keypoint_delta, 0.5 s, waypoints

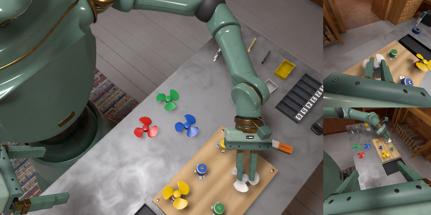R -217 627 179, 69 67 28, 55 -23 -80, 110. L 208 858 241, -2 59 -81, -100 2 3, 19. Camera 935, -1 89 45, 100 1 0

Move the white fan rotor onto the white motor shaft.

R500500500 L500513500519500501481501502
